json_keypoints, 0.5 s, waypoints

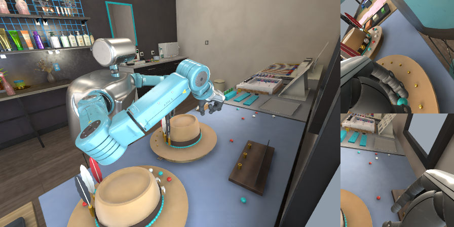R 562 -260 1062, -14 40 -91, 94 34 0, 9, tips 16 30 124, 16 64 125, 7 44 74. L 403 34 896, 0 0 -100, 46 89 0, 9, tips 16 -34 124, 24 -58 125, 6 -59 125. Base. Camera 467 -794 1320, -8 90 -44, 100 6 -6
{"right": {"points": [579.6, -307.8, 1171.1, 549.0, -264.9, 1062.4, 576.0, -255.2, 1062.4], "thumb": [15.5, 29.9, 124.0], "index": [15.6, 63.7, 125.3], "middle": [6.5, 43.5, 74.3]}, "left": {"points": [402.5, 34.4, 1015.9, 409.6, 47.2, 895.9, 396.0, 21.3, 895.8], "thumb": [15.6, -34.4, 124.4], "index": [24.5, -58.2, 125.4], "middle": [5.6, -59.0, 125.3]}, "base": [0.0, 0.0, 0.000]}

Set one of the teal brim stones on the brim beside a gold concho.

{"right": {"points": [579.6, -307.8, 1171.1, 548.7, -265.0, 1062.4, 576.3, -255.1, 1062.4], "thumb": [15.3, 30.4, 124.0], "index": [15.5, 63.5, 125.3], "middle": [6.5, 43.6, 74.5]}, "left": {"points": [394.0, 33.2, 995.7, 399.3, 41.7, 875.7, 389.3, 24.3, 875.7], "thumb": [17.2, -44.3, 121.4], "index": [22.3, -52.4, 123.6], "middle": [6.6, -53.2, 123.2]}, "base": [-0.1, -0.1, 0.000]}
